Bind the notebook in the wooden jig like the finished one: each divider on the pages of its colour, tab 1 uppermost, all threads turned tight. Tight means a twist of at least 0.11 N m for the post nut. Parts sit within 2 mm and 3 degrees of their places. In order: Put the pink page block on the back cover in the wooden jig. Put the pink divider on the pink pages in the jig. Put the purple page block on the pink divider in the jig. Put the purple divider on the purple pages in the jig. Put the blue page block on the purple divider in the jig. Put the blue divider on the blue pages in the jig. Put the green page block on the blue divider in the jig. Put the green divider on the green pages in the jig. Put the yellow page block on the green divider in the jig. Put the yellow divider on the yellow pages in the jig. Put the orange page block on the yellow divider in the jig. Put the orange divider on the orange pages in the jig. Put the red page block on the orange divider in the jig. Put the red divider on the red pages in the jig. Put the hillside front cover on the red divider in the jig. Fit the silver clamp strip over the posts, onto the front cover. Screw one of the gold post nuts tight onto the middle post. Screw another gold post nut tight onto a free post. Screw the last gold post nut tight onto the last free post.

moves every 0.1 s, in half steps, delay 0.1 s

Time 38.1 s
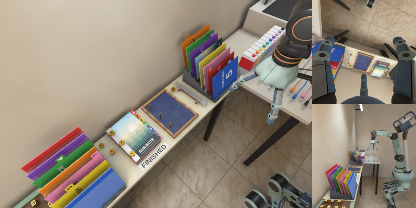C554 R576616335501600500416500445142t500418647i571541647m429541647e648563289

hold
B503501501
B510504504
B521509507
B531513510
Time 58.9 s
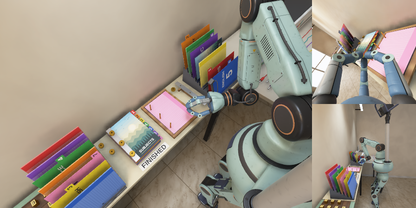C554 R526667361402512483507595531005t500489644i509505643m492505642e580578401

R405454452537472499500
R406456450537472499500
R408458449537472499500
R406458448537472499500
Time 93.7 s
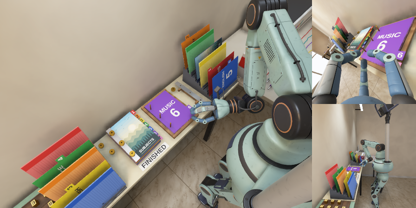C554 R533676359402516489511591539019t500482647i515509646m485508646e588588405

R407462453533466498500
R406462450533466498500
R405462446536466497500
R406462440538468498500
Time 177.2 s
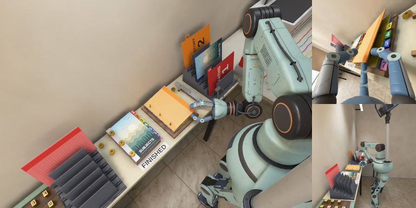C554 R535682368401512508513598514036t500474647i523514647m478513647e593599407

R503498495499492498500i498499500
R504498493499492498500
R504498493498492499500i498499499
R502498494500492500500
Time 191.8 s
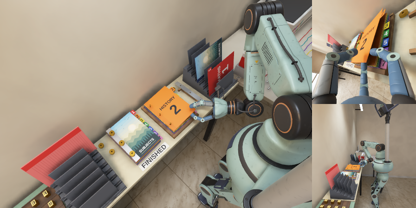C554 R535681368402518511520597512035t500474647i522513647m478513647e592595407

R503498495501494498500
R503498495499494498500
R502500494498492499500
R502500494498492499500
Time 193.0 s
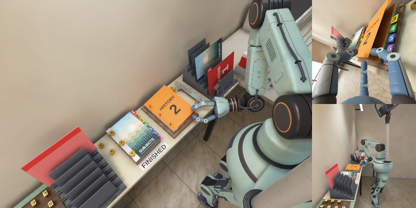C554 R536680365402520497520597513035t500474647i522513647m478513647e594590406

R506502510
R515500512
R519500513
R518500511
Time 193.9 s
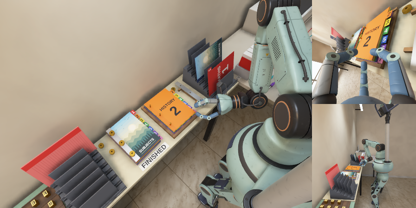C554 R541680369402521497520597513035t500474647i522513647m478513647e600587405

R492480498502498501500
R478464496506494502500t500505500i495497500m504498500
R461448492510488501500i498499500
R438434486518482501500t500508497i489494495m511494495
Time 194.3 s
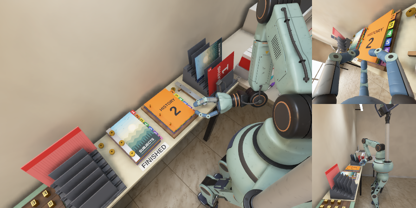C554 R538676368402520495519597515026t500479647i518510647m482511647e597582404

R416430480527476501500t500502500i498499500m503498500
R401436474531472502500t500509496i488494494m511493494
R394442470532470502500t500498501i502502501m497501501
R389446467535468501500i504502502m496502502
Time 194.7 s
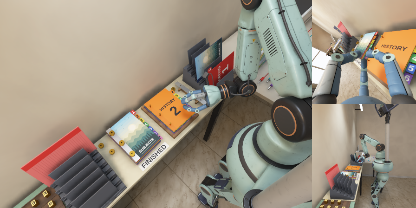C554 R521662364404523482515592536012t500485645i511506644m489507644e574563394

R387450464537468499500
R388452462537470499500
R387454464537470501500
R384454463537468499500
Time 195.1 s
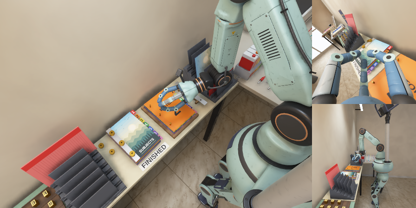C554 R497651355411530466503579561018t500482646i515508646m485508646e555545372

R384456463537470499500
R386456462537470499500
R386458462537470499500
R382458461539468500500
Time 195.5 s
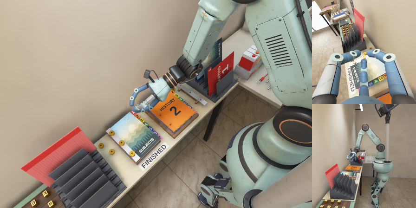C554 R472642346420541456486559580019t500482646i515508646m485508646e549536353

R384462461539468500500
R383464459540468498500
R385472459538470498500
R393488459535472499500
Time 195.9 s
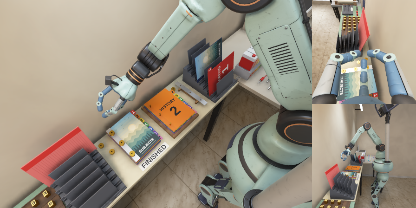C554 R447633336432555451465534587019t500482646i515508646m485508646e543534342

R405506459533474500500
R429526465525480500500
R453540473516488500500
R475542483510494501500
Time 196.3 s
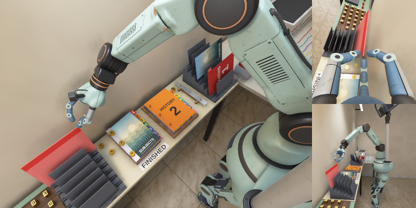C554 R427634327442567453448514584019t500482646i515508646m485508646e532542337

R492536490
R501524496502500501500
R502514499
R502506499
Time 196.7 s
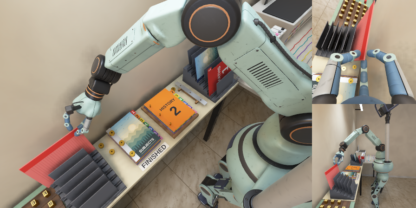C554 R424642325444569455445510583019t500482646i515508646m485508646e527546336

hold
R500500500
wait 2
R498500499
R497498497
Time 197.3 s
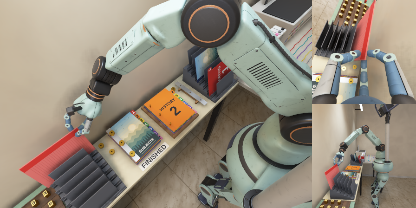C554 R425643324443569455445510583019t500482646i515508646m485508646e527546336

R495496495
R495496495
hold
hold
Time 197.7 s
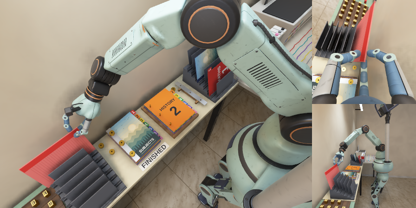C554 R424642323443569455446510583019t500482646i515508646m485508646e527546335

hold
Rt500504500i496498500m504498500
hold
Rt500504500i496498500m504498500
Rt500504500i496498500m504498500
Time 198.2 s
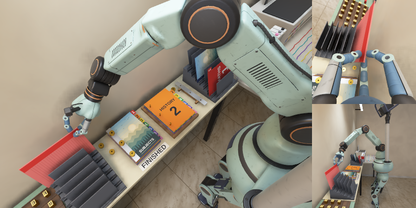C554 R424642323443569455445510583012t500486646i512507647m488507646e527546335

Rt500504500i496498500m504498500
Rt500504500i496497500m504498500
Rt500499500i495497500m505497500
Ri495496500m505496500
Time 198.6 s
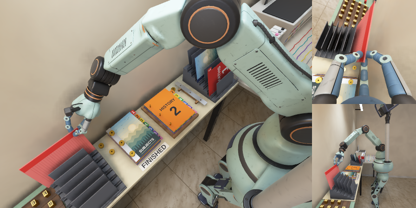C554 R424642323443569455445510583006t500489647i509506647m491506647e527546335

Rt500502499i497498498m502498498
Rt500515493i484490488m516490488
Rt500527484i471483473m529483474
Rt500532477i465479462m535479463
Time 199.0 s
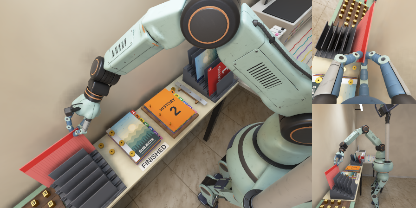C554 R424642323443569455445510583000t500489646i505504646m494504646e527546335

R499496502
R499488504
R499474510
R504460518
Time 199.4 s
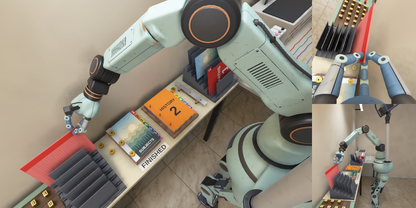C554 R423640324444569455445510583000t500491645i505504646m495504646e527546335

R515452529497500503500
R530452543495502505500
R547460558492504508500
R565474569489506510500
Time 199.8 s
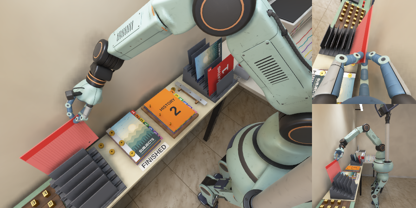C554 R428630331442567454446511583000t500491645i505504646m495504645e533541338

R582492575487508509500
R590506573485510510500
R595518571481514509500
R599524565480516507500
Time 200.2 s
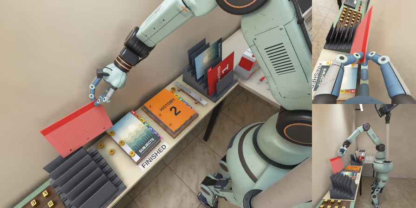C554 R446629347433556451451516586000t500491645i505504646m495504645e543536345

R601530558476518506500
R603534548472522505500
R602538537468524504500
R601538526465526505500
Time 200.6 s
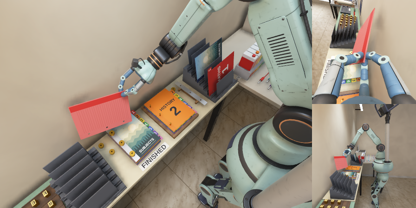C554 R465634358425546452461528588000t500491645i505504646m495504645e551535354

R597540515464528505500i466479464
R593540508464528505500
R590540505462528504500
R586540504462528504500
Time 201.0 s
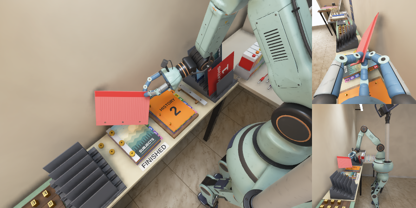C554 R488643363413529461480553583000t500491645i505504645m495504645e556540366

R582538503462528504500
R580538504462528504500
R577538506462528504500
R572540509464528505500
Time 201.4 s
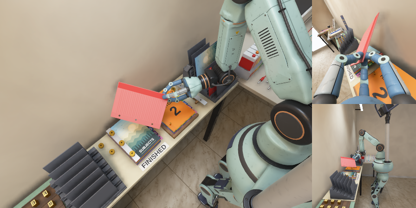C554 R506651364405517474495574567000t500491645i505504645m495504645e561551381

R568540510464528505500
R566540509462526504500
R566542509462528502500
R564546509465530501500
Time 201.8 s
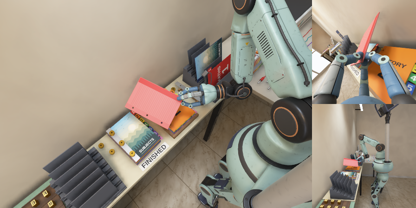C554 R521659367401509492505590543000t500491645i505504645m495504645e573568396

R556546507467528502500
R547544504471524501500
R535538501480518499500
R523528498486514496500
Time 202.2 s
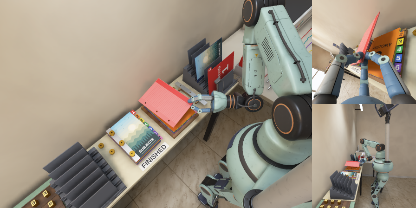C554 R532669369401509510511598519000t500491645i505504645m495504645e587586405

R511518497492508498500
hold
hold
R500500500
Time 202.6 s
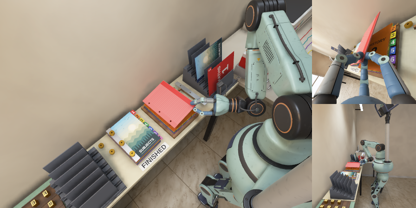C554 R535672369402511514513598514000t500491645i505504645m495504645e592592406

hold
hold
R502506501
R501512502501502502500
R501516502
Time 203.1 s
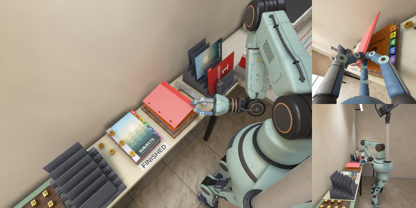C554 R535673369402511514513598514000t500491645i505504645m495504645e592592406

R501514502502502501500
R502508501
hold
hold
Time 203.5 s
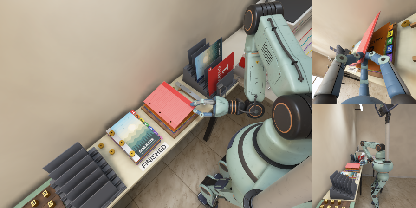C554 R535675369402510516512598515000t500491645i505504645m495504645e592596407

R500504500
R499508502
R499510502
R500510500
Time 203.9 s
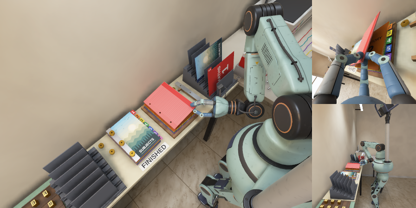C554 R535677370402510516513598515000t500491645i505504645m495504645e592597407

R501512498
R500514500
R500512500
R500510500
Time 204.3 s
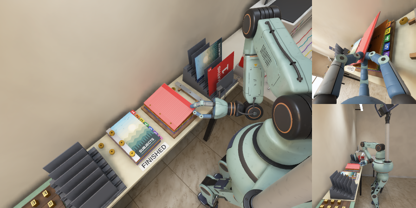C554 R535679369402510516512598515000t500491645i505504645m495504645e592600407

hold
hold
hold
Rt500516491i480488485m519488485
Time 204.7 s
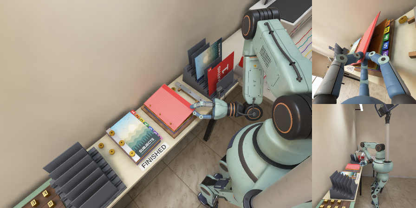C554 R535680369402510516513598515000t500491645i505504645m495504645e592601407

Rt500501500i499500500m501500500
Rt500498500i502501500m498501500
Rt500497499i503502499m497502499
Rt500490499i510505500m491505500
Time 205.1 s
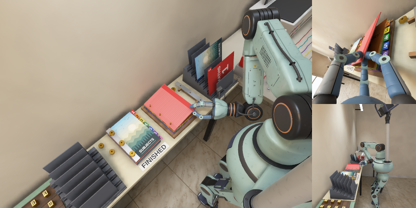C554 R535680369402510516512598515004t500488646i507505646m493505646e592601407

Rt500482500i515507501m486507501
Rt500488501i514507501m487506501
Rt500495501m491504501
Ri504502500
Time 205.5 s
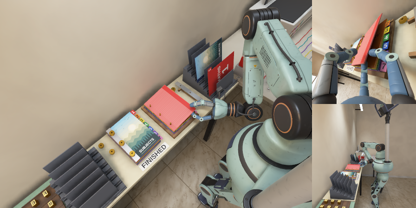C554 R535680369402510516512598515031t500473646i519512647m482512646e592601407

Rm497501500
Rm497500500
R501500498
R503500497498496499500
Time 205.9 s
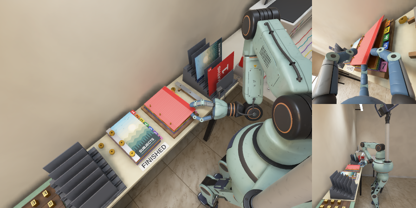C554 R535680369402510516512598515038t500473647i523514647m477514647e592601407

R503498495498494499500m499499500
R503498495498494499500m500498500
R502498494498494499500
R502498494501492498500i499499500
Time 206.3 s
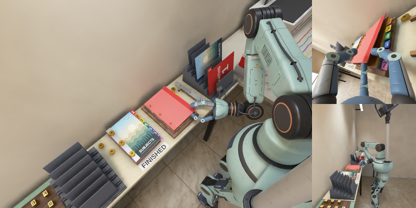C554 R536680368401510512512598514039t500473647i524514647m476514647e594600407

R502500494501492498500m501498500
R502500494498492499500m501499500
R502498492498492499500i497499499m501500500
R502498494498492499500i495498499
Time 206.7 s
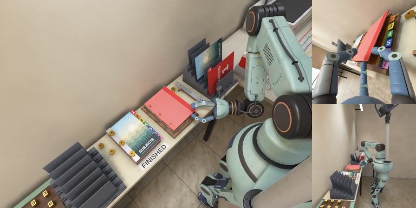C554 R536680367401511506512598514040t500473647i527514648m476512647e595598407

R502498492498492499500i493498498
R502498492501492498500
R500498492501494498500i490497498
R497498495498494499500i489497497
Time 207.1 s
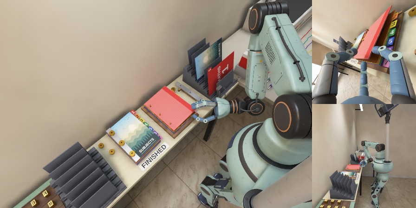C554 R537679366401512501512598515041t500473647i529515648m477513647e596596407

R495500497i487497497
R494500498i486497496
R494500500i485497496
R500500506i485496496
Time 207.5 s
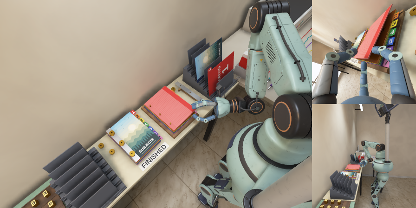C554 R537679366401512500512598515041t500473647i528514647m477513647e596594407

R510500509i485496496
R516500510i488497496
R518500511i497498499
R512500509i503500501
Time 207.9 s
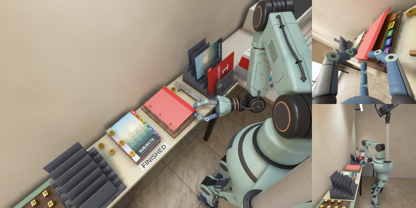C554 R539679368401512499512598514031t500473647i513511643m477513647e599593406

Ri508502503
Ri508502503
R500500500i506502502
hold
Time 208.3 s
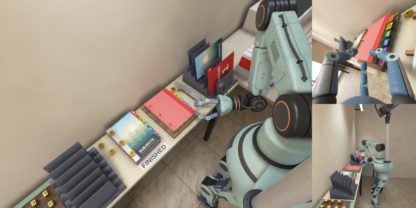C554 R540679369401512499512598514036t500473647i520512646m477513647e601592406

R502496501t500506500i496497500m505498500
R501488502502498501500i496497500
R507472506504496499500t500506500i496497500m505498500
R515456514511492499500t500505500i496498500m505497500
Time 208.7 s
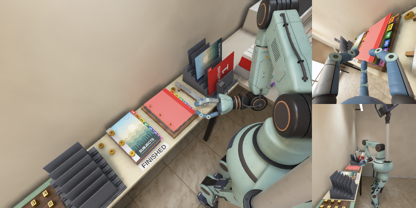C554 R541677369401512498512598515028t500478647i519511647m480511647e602591406

R524444525519486499500t500505498i494497498m506497498
R534434536526480496500t500513494i483490491m517490491
R544432545532476496500t500500501i499500500m501500500
R549438550536472497500t500496502
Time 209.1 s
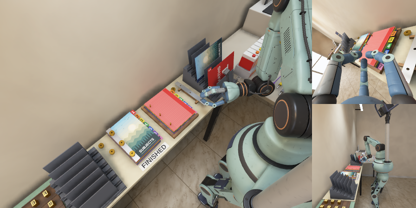C554 R547665376402516489511594532004t500489643i508504642m492505642e606572400

R549446556538470498500i508504504m493504504
R546452560538470496500i504502502
R546458562538470496500
R543462563538470498500
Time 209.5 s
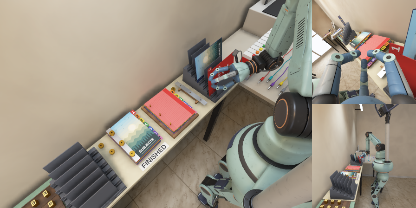C554 R556655386406523475505583556018t500482646i515508646m486509646e608554390

R540468566538470498500
R539472570538470498500
R539476572536470497500
R538480574536470497500
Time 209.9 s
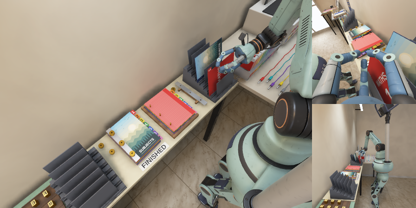C554 R567647402415536461489560579019t500482646i515509647m485509646e607549386

R536484574536470497500
R536488574536470497500
R538492574536468497500
R540498575536468497500
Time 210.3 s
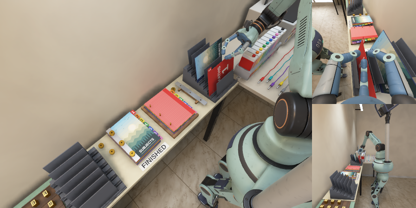C554 R575644416425547454473541587019t500482646i515509647m485509646e607551387

R539510570534470497500
R538526562532474496500
R531538546528478497500
R526546527519484499500
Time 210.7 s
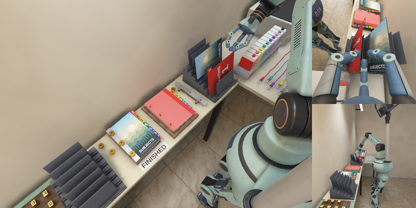C554 R584648433438562452451517586019t500482646i515509647m485509646e607558392

R519544513513490499500
R512538503
R505528497
R503518495
